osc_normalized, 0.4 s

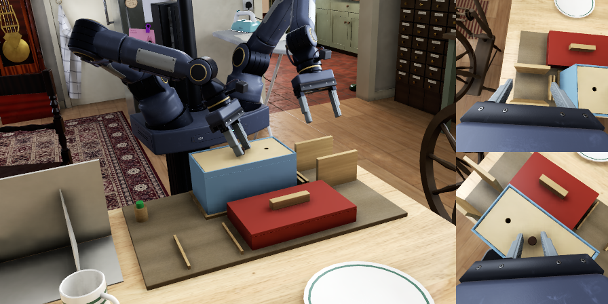R 549 -122 911, 36 26 -90, 57 -82 0, 36. L 571 125 951, 52 -7 -85, -14 -99 -1, 80. Camera 1518 -647 1364, -83 41 -39, 47 88 -7

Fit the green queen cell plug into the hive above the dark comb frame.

[-0.003, -0.036, 0.113, -0.006, -0.002, -0.035, 0.35, 0.000, 0.000, 0.000, 0.000, 0.000, 0.000, -0.46]
